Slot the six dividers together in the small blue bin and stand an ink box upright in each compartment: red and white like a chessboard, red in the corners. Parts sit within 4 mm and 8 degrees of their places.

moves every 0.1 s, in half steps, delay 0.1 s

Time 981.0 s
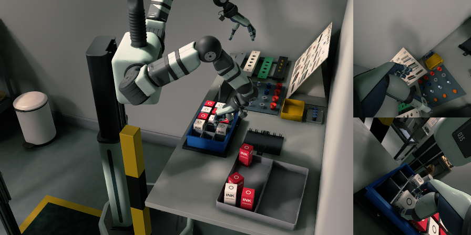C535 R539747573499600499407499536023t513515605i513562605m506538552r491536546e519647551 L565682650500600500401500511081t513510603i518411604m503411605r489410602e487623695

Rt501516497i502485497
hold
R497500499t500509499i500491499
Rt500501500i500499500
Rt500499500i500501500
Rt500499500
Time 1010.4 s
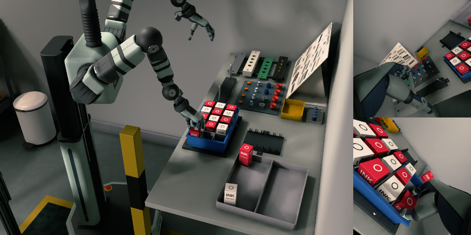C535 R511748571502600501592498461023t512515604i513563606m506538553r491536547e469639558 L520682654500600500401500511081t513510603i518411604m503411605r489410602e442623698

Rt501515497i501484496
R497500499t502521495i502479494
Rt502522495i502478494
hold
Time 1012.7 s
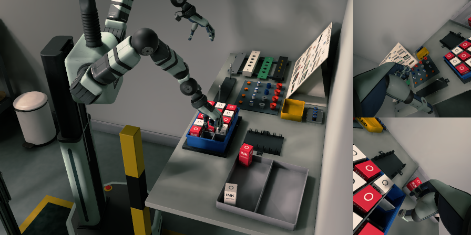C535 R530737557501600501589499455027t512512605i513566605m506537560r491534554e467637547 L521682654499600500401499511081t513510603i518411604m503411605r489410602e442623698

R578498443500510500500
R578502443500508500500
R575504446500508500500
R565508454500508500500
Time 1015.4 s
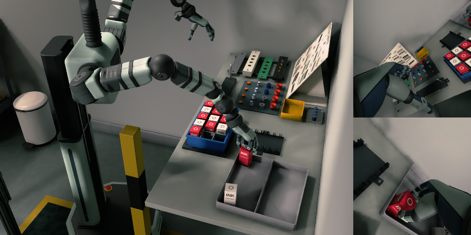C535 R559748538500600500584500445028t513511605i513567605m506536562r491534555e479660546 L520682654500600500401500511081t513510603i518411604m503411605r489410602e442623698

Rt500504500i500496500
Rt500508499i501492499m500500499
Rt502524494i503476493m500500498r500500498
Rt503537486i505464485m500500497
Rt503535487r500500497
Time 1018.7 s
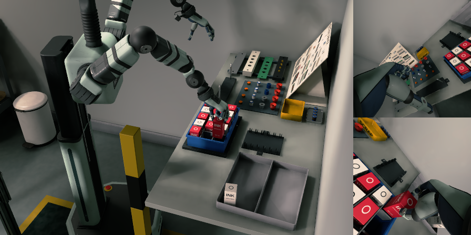C535 R534730562500600500593500463022t513516604i512562605m506538553r491536547e465635548 L520682654500600500401500511081t513510603i518411604m503411605r489410602e442623698

R499508498498500501500t501515497i502485497
R499510498t501513497i502487497
R497510499497502499500t501513498
R497508499
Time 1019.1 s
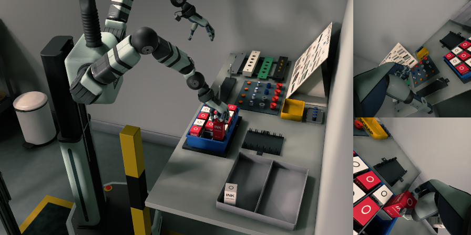C535 R534732562500600499593500463022t513515604i513562605m506538553r491536547e466636549 L520682654500600500401500511081t513510603i518411604m503411605r489410602e442623698

R497508499500500500500t501516497i501485497
R497506499t501519496i501483496
Rt502520496i502482496
R497500499t501519496
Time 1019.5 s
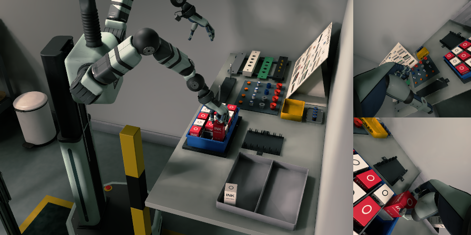C535 R534734562500600499593500462022t513515605i512562605m506538553r491536547e467637550 L520682654500600500401500511081t513510603i518411604m503411605r489410602e442623698

Rt501517496i502483496
Rt501515497i502484497
R497508499i501485497
R497524499t501514497i502486497
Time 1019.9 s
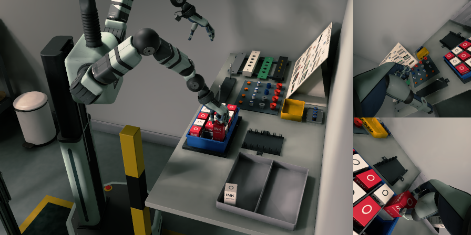C535 R534735562500600499593500462022t513515605i513563605m506538553r491536547e467637550 L520682654500600500401500511081t513510603i518411604m503411605r489410602e442623698

R499538498
R499542498t501513497i502487497
R499538496i501487497
R497528497t501515497i501486497
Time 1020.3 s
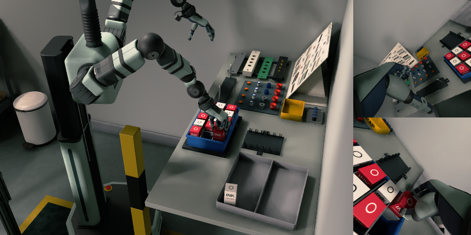C535 R534743562500600498593500462022t513515604i513562605m506538553r491536547e471642550 L520682654500600500401500511081t513510603i518411604m503411605r489410602e442623698

R496520499t501518496i501483496
R496516499t501520495i502481495
R497512499
Rt501520496
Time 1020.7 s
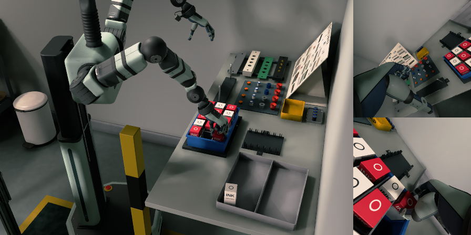C535 R534748561500600498593500462022t513515604i512562605m506538553r491536547e473645551 L520682654500600500401500511081t513510603i518411604m503411605r489410602e442623698

Rt501518496i503482496
hold
Rt501516497i502485497
Rt500508499i500493499
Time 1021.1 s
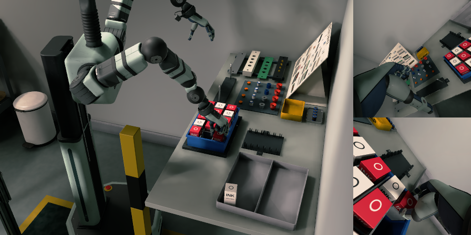C535 R534748561500600498593499462023t513515604i512563605m506538553r491536547e473646551 L520682654500600500401500511081t513510603i518411604m503411605r489410602e442623698

Rt500499500i499500500
hold
R497500499i500501500
Rt500499500
Rt500499500i500501500
Rt500498500i500502500
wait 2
Ri501500500m500499504r500499504
R497484499t500501500m500499506
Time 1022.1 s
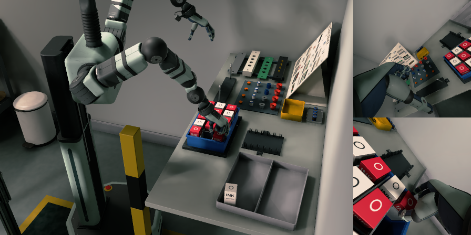C535 R534748561500600498593499462028t513512604i512566605m506537553r491536547e473646551 L520682654500600500401500511081t513510603i518411604m503411605r489410602e442623698

R497462499m500499506r500500505
R498448486m500500505r500499505
R498446469500498500500m500500504
R499460439500496500500r500499503
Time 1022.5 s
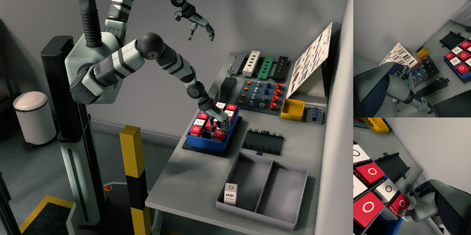C535 R534742561500600498593499462026t513512604i513566605m506536560r491535552e470641550 L520682654500600500401500511081t513510603i518411604m503411605r489410602e442623698

R501482411500494500500
R504496394502494499500
R504500389502494499500
R502500390502494499500
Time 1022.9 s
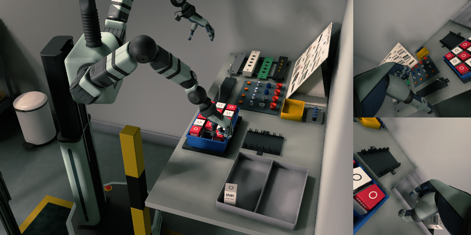C535 R535737541500600499594500466026t513513604i513566605m506536562r492534555e465638537 L520682654500600500401500511081t513510603i518411604m503411605r489410602e442623698

R501498392500494500500
R501498392500494500500
R503498392502494499500e477524434
R505500391502494499500e478528438
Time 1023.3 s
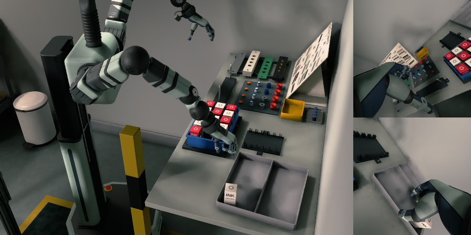C535 R535737517500600499596500471026t513513604i513566605m506536562r492534555e460640522 L520682654500600500401500511081t513510603i518411604m503411605r489410602e442623698

R503500392500494500500
R502500394500494500500
R502502401500494500500
R502510422499496498500
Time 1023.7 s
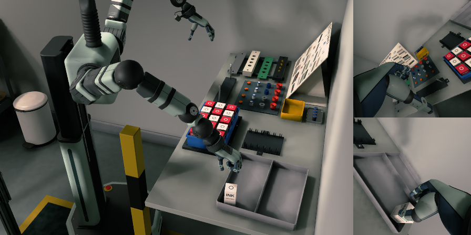C535 R536737494500600500597500475026t513513604i513566605m506536562r492534555e456646510 L520682653500600500401500511081t513510603i518411604m503411605r489410602e442623698

R501522451499498498500
R498520475
R498508492
R498500501500500500500
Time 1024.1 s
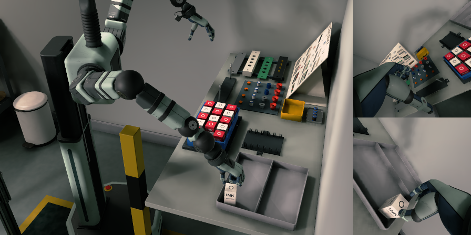C535 R536741484500600500597500477026t513513604i513566605m506536562r492534555e456652506 L520682653500600500401500511081t513510603i518411604m503411605r489410602e442623698

hold
hold
R497506503t500497500i500503500
R495520504
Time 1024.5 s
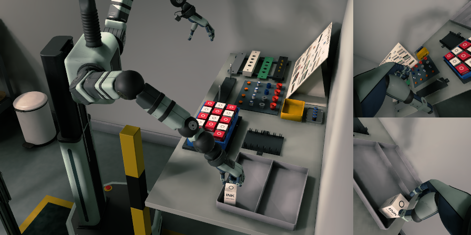C535 R536741484500600500597500477026t513513604i513566605m506536562r492534555e456652506 L520682653500600500401500511081t513510603i518411604m503411605r489410602e442623698

R495530504
R497530503
R496522501
hold
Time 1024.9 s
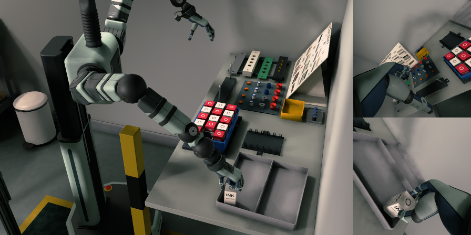C535 R536748484500600500597500477030t513510604i513569605m506536562r492534555e457655505 L520682653500600500401500511081t513510603i518411604m503411605r489410602e442623698

hold
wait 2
R499498503
R499496504
hold
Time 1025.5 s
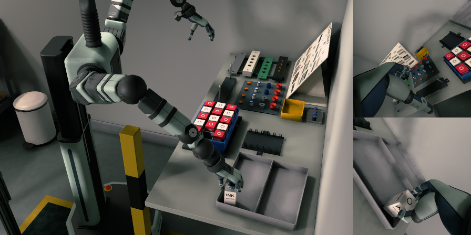C535 R536748484500600500597500477030t513510604i513569605m506536562r492534555e458656505 L520682653500600500401500511081t513510603i518411604m503411605r489410602e442623698

hold
Rt500501500
Rt500505500i500496500
Rt500506500i500495500
Ri500495500
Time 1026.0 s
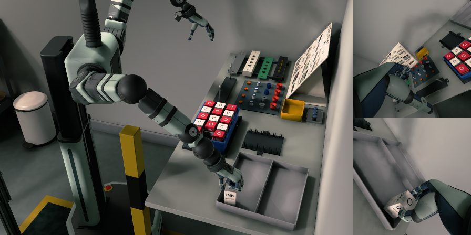C535 R536748485500600500597500477027t513512604i513567605m506536562r492534555e458656505 L520682653500600500401500511081t513510603i518411604m503411605r489410602e442623698

Rt500504500i500495500
Rt501509499i501490499
Rt502525493i503475493m500500498r500500498
Rt504539485i506463484m500500497
Rt503535487i505467486r500500498
Rt503532489i505469488m500500497r500500498
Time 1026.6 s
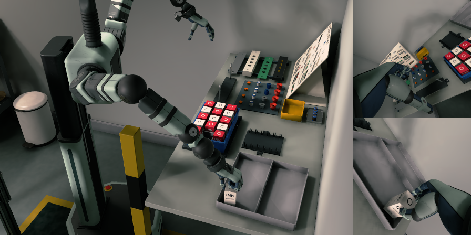C535 R536748485500600500597500477021t513516604i512562605m506536561r492534554e458656505 L520682653500600500401500511081t513510603i518411604m503411605r489410602e442623698

Rt502526492i504474492m500500497r500500498
Rt501520495i503480495r500500498
Rt500515497i503485497m500500497r500500498
Rt499511498i502489498r500500498
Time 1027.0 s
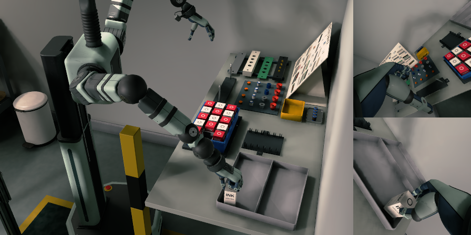C535 R536748485500600500597500477021t513516605i512562605m506536557r492534552e458656505 L520682653500600500401500511081t513510603i518411604m503411605r489410602e442623698

Rt499508499i502491499m500500497r500500498
R498484501t500507499i501493499m500501498r500501498
R498462501m500501499
R499434503t501511498i501490498
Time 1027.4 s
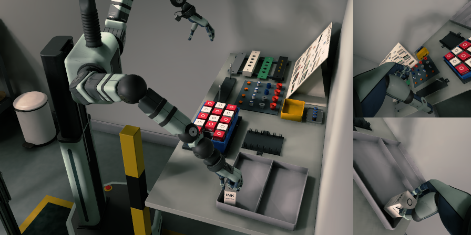C535 R536748485500600500597500477022t512515605i513563605m506536555r492534550e457655505 L520682653500600500401500511081t513510603i518411604m503411605r489410602e442623698

R497410503t501515497i501486497r500501499
R496398506500498500500t501517497i501484497m500500499
R496392508500496500500t501518496i502483496r500501499
R491416526500488500500
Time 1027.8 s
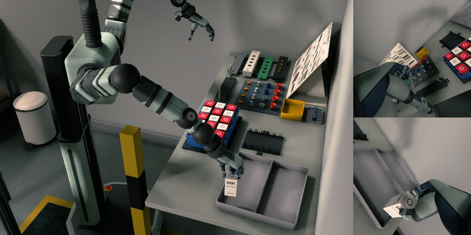C535 R536730485500600500597500478022t512515605i512563605m506537554r492536548e452645507 L520682653500600500401500511081t513510603i518411604m503411605r489410602e442623698

R488452554500474500500t501516496i502484496r500500499
R485480572500464500500t502515497i502485497
R487492576500462500500
R484498574500462500500e494494502
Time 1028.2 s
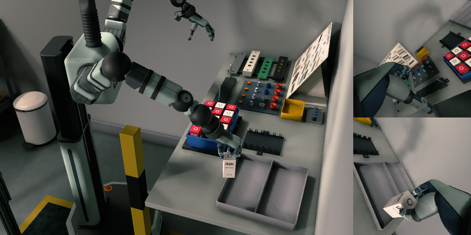C535 R534718495500600500600500495022t512515604i512563605m506537553r492536547e447638510 L520682653500600500401500511081t513510603i518411604m503411605r489410602e442623698

R484500574500462500500t501516497e496496501
R484498574500464500500e500494506
R485498576500464500500
R485500576500462500500
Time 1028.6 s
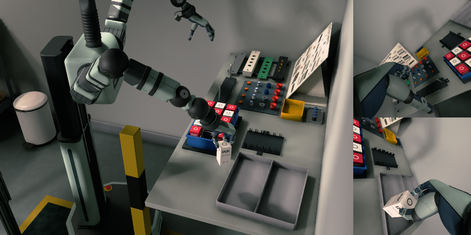C535 R532718511500600500598500522022t513515604i513563605m506537553r492536547e445635511 L520682653500600500401500511081t513510603i518411604m503411605r489410602e442623698

R484500574500462500500
R482500575500462500500
R484500574500462500500
R485500576501462502500
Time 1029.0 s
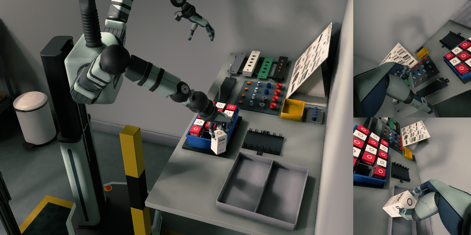C535 R529719525500600500589500545022t513515604i513563605m506537553r492536547e446634513 L520682653500600500401500511081t513510603i518411604m503411605r489410602e442623698

R484500574501462502500
R485500576502462499500
R484500574502464499500
R484498574500464500500
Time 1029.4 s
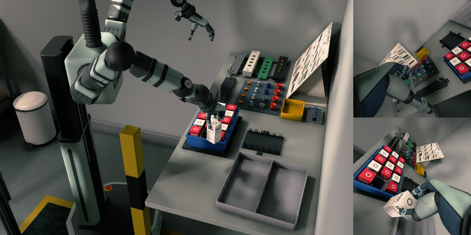C535 R526719543500600500570500571022t513515604i513563605m506537553r492536547e450633518 L520682653500600500401500511081t513510603i518411604m503411605r489410602e442623698

R484498574500462500500
R483506573500464500500
R485516570500464500500
R489528552500474500500
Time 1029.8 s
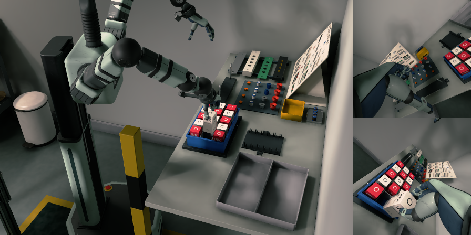C535 R524720559500600500548500588022t513516604i513563605m506537553r492536547e455633524 L520682653500600500401500511081t513510603i518411604m503411605r489410602e442623698

R493544525502488499500
R496542506
R497528497
R497512499500500500500
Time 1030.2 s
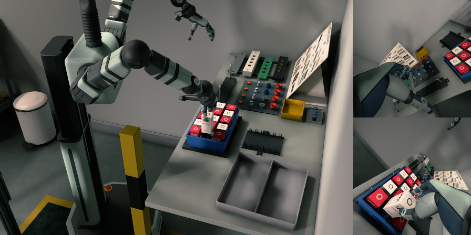C535 R522728567500600500537500593022t513516604i513563605m506537553r492536547e461638527 L520682654500600500401500511081t513510603i518411604m503411605r489410602e442623698

hold
R498498501
hold
hold
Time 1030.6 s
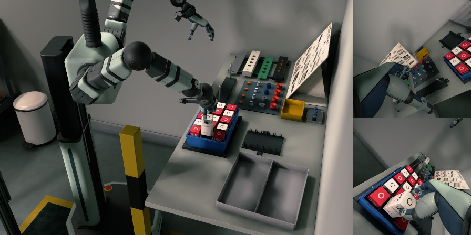C535 R522730567500600500537500593022t513516604i513563605m506537553r492536547e462639527 L520682654500600500401500511081t513510603i518411604m503411605r489410602e442623698

hold
R497498499
R497500497
hold
hold
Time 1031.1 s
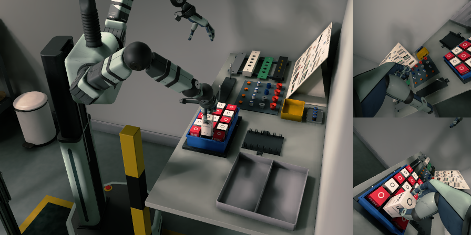C535 R523730566500600500537500593022t513516604i513563605m506537553r492536547e462639527 L520682653500600500401500511081t513510603i518411604m503411605r489410602e442623698

hold
R497500499499502498500
R496504499499504498500
R495508497501504497500
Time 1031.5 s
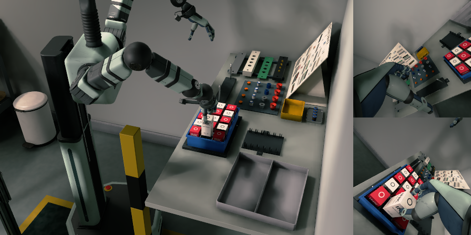C535 R522730566501600500537500593022t513516604i513563605m506537553r492536547e462639526 L520682654500600500401500511081t513510603i518411604m503411605r489410602e442623698

R495510497t502516497
R497510499
R498510501
R498508501
